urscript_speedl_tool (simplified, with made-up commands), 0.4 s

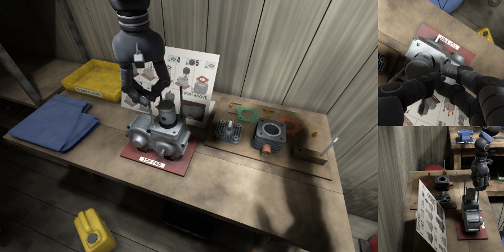R -111 321 409, -1 100 0, -99 -1 -13, 0, tips 0 -8 175, 15 11 178, -15 3 175. Base. Camera 606, 0 74 68, 100 0 0

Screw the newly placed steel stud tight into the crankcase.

speedl(in_tool([0.007, -0.013, 0.001, 0.00, 0.01, 1.80]), a=5)
rq_move(255)
set_thumb([0.000, -0.006, 0.006])
set_index([0.000, 0.005, 0.002])
set_middle([0.000, 0.003, 0.001])
set_base([0.000, 0.000, 0.000])
